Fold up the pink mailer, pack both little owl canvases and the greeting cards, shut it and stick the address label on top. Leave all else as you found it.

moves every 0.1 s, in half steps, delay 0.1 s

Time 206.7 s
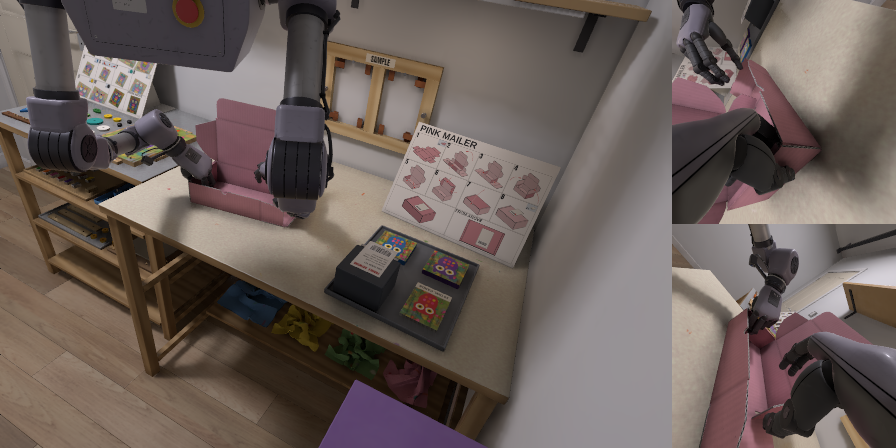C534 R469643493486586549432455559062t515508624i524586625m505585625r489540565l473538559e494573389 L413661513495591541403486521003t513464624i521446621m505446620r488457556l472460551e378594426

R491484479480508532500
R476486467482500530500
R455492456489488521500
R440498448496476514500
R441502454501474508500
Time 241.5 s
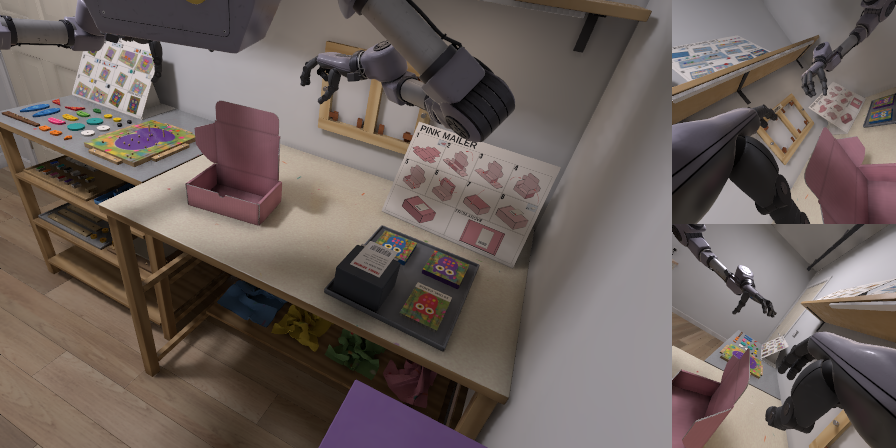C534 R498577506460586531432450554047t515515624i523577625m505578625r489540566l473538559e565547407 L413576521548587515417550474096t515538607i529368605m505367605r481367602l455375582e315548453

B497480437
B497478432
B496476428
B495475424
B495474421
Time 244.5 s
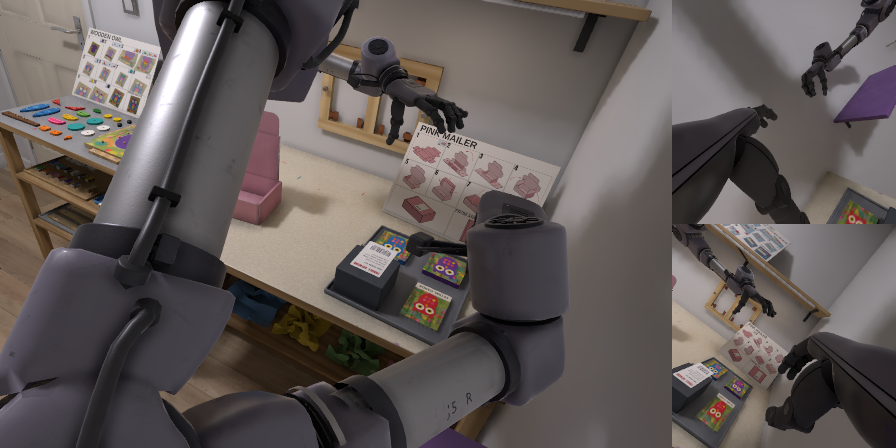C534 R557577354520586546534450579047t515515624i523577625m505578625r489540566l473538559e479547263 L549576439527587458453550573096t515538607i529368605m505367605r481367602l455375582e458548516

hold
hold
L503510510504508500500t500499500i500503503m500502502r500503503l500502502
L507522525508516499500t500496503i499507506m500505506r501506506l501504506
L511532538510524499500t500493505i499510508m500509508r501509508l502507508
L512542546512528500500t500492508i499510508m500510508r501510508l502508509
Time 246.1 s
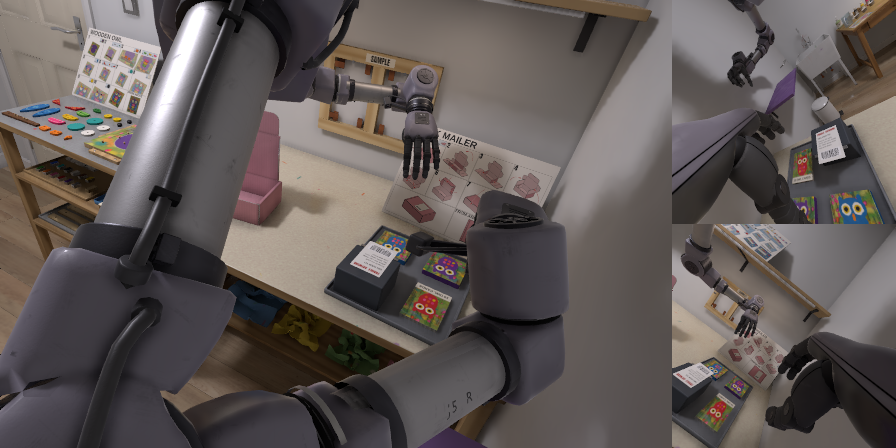C534 R557577354520586546534450579047t515515624i523577625m505578625r489540566l473538559e479547263 L556608468506597477519521596096t515521618i526390621m505388622r483388619l459393599e484569501

L504576502520536499500
L502574498518534498500t500499500
L500572498516530500500
L500562498514526500500
L500550498512522498500
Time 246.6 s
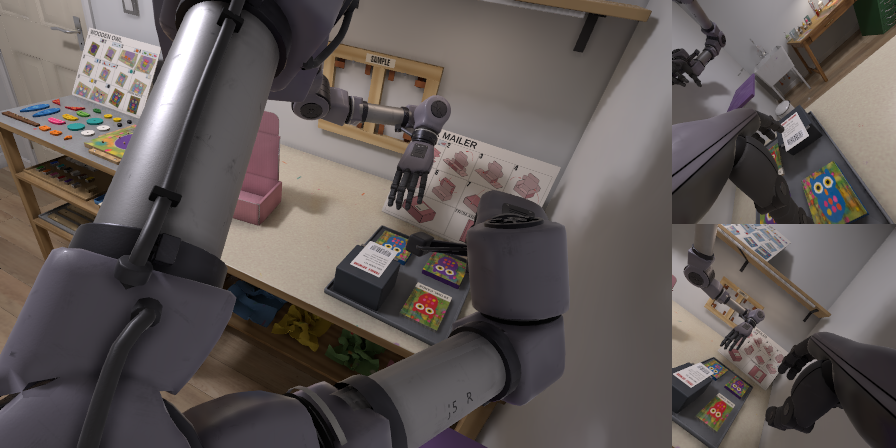C534 R557577354520586546534450579047t515515624i523577625m505578625r489540566l473538559e479547263 L556629469503600492549506587096t515518620i527389621m505388622r483388619l459393599e493576489

L500540498510518497500
L500520500
L500506500502504500500
L500500502
hold
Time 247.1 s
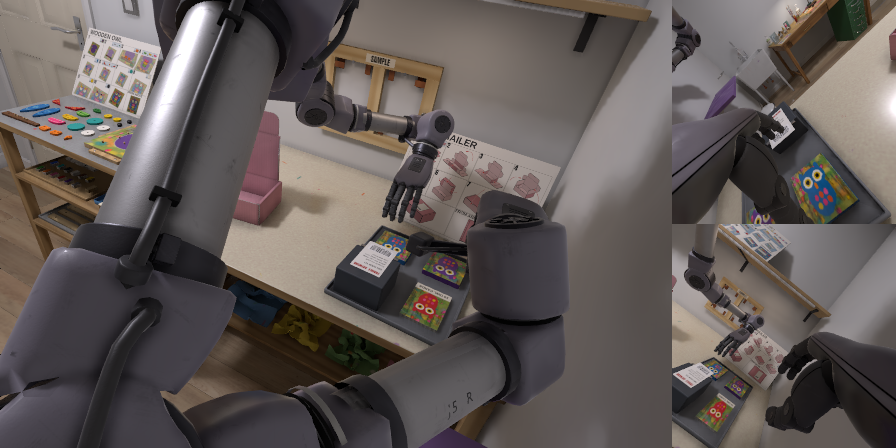C534 R557577354520586546534450579047t515515624i523577625m505578625r489540566l473538559e479547263 L556633469503600495554503584096t515518620i527389621m505388622r483388619l459393599e495578486

L500504500500498500500
L500522500500496500500
L502544500500494500500
L502566498500492500500
L502584498500490500500
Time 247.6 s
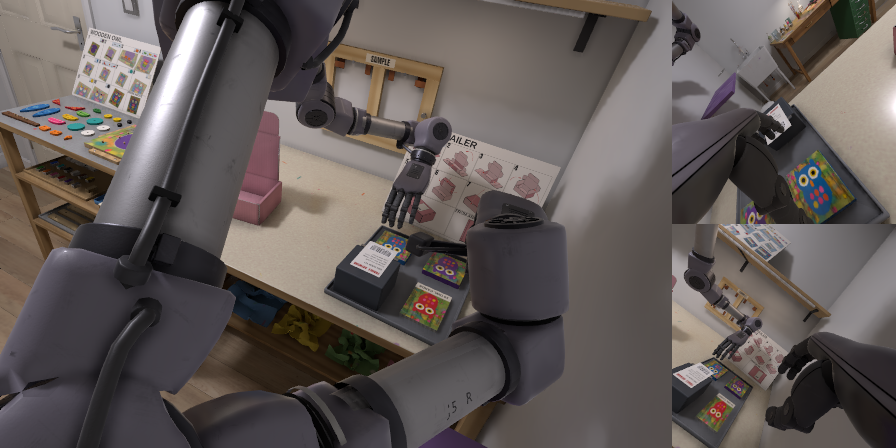C534 R557577354520586546534450579047t515515624i523577625m505578625r489540566l473538559e479547263 L557642469503600495551503586096t515518620i527389621m505388622r483388619l459393599e496578484

L500588498500492500500
L502582500
L502570500500498498500
L500556500
L498540500
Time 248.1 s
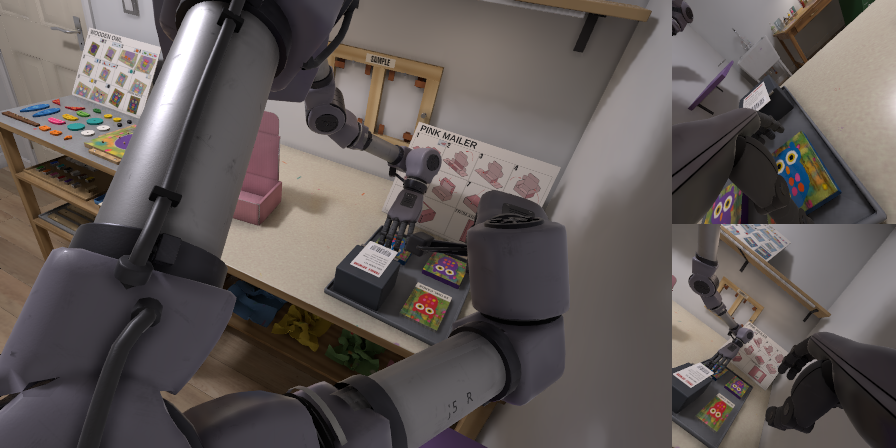C534 R557577354520586546534450579047t515515624i523577625m505578625r489540566l473538559e479547263 L557662468503600495547503588096t515518620i527389621m505388622r483388619l459393599e502579479

L500524500
hold
L500502500
hold
hold
Lt500499501i500504502m500501501r500501501l500501501
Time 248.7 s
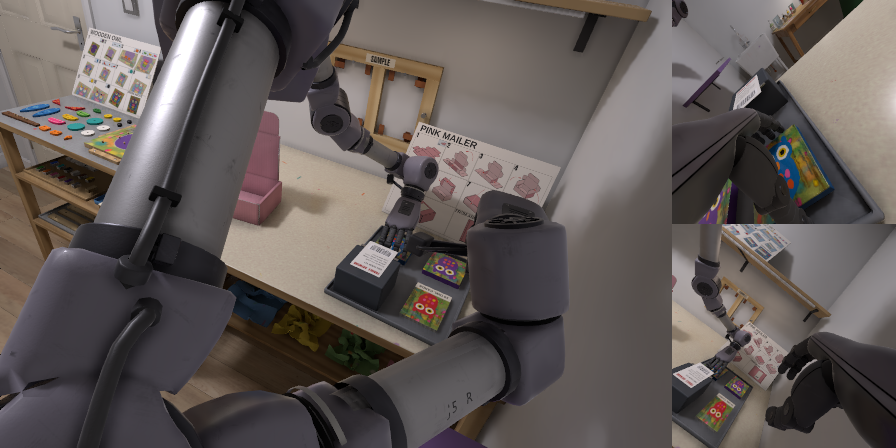C534 R557577354520586546534450579047t515515624i523577625m505578625r489540566l473538559e479547263 L557665468503600495547503588096t515518620i527389622m505388622r483388619l459393599e504579479

Lt500495503i499507503m500504503r501505503l501504503
Lt500492504i499509504m500508503r501508503l501507505
Lt500490503i499510502m500510502r501510502l502508505
Lt500489502i499510501m500511501r501511501l502508504
Lt500501500i500497499m500506500r500505500l501507503
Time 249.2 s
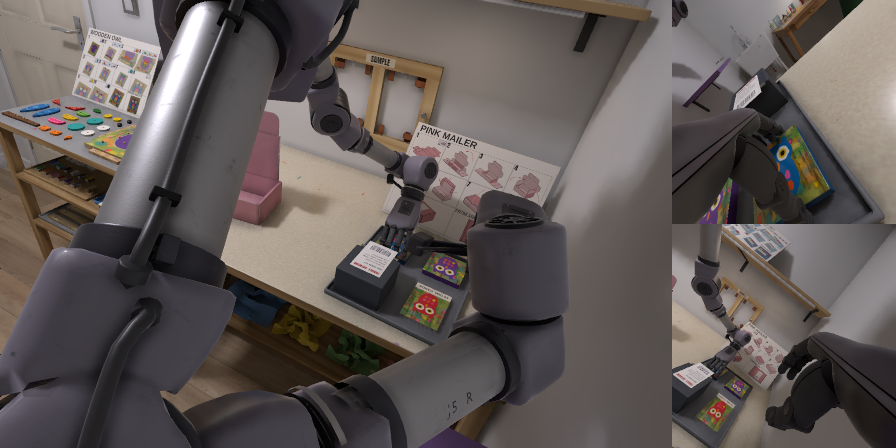C534 R557577354520586546534450579047t515515624i523577625m505578625r489540566l473538559e479547263 L557665468503600495547503588096t515512623i525399625m505399625r484399622l461402605e504579479

Lt500496501i500504501m500501500r500501500
Lt500479504i499512502m500504500r500502500
Lt501462505i498521503m500508501r500504501
Lt501458504i499521503m500510501r500505501
Lm500511501r500506501
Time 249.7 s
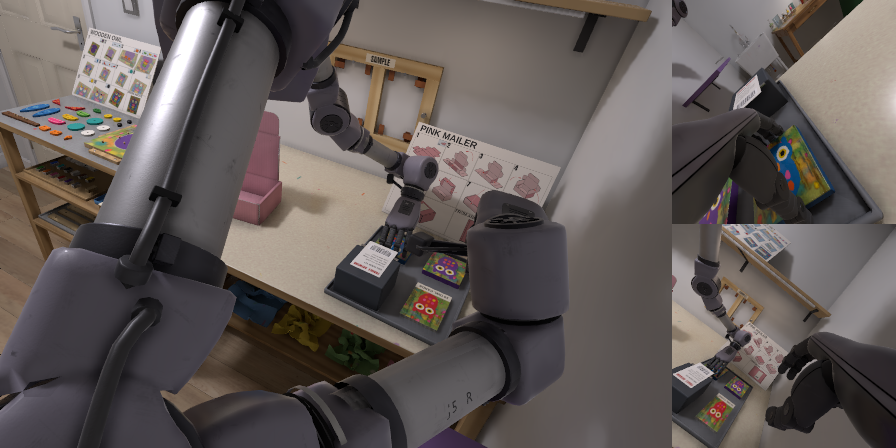C534 R557577354520586546534450579047t515515624i523577625m505578625r489540566l473538559e479547263 L557665469504600495547502588096t514510623i525399625m505399625r484399621l462406607e504579479

Li498523502
hold
Lt502462502
hold
L500498500
L502478500
L502454500
L500426500
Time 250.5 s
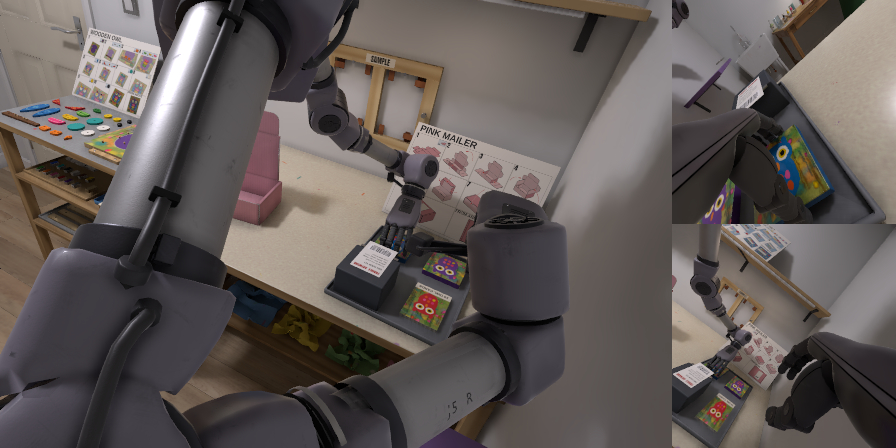C534 R557577354520586546534450579047t515515624i523577625m505578625r489540566l473538559e479547263 L557660468504600495547503588096t514510623i525400625m505399625r484399621l462406607e501579480

L498410502
L500398500500498500500
L502398498500492500500
L499420494500482500500
L497448490500470500500
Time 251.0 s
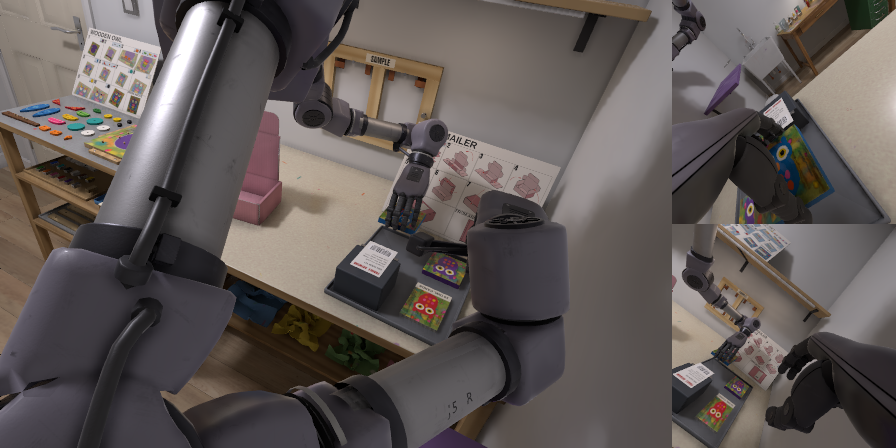C534 R557577354520586546534450579047t515515624i523577625m505578625r489540566l473538559e479547263 L557636468505600496542502591096t514510623i525400625m505399625r484399621l462406607e492578486

L498472486498464500500
L498486486498462498500
L498494486498464498500
L498496486500464498500
L500496486500464496500
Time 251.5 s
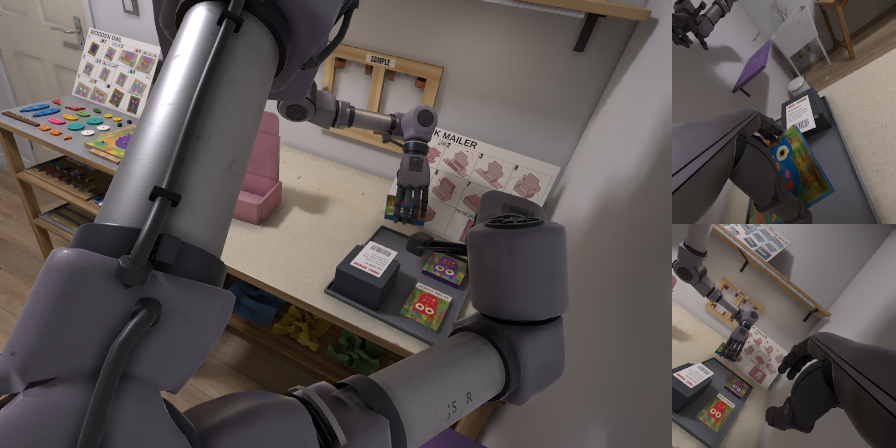C534 R557577354520586546534450579047t515515624i523577625m505578625r489540566l473538559e479547263 L557632464507600498510501600096t514510623i525400625m505399625r484399621l462406607e482577490

L498496488500462496500
L496496487500464498500
L498496486498464498500
L498496486499464496500
L498496488500462496500
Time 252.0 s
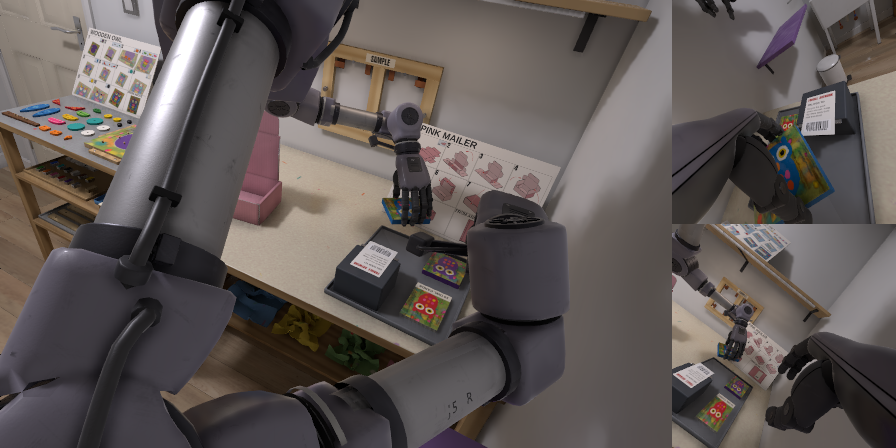C534 R557577354520586546534450579047t515515624i523577625m505578625r489540566l473538559e479547263 L556630461509600501476502597096t514510623i525400625m505399625r484399621l462406607e472575491

L498496488500464496500
L498494486500464496500t503463503i499522503r500507501
L498494486500462498500
L498496486500462498500
L500496486500464496500
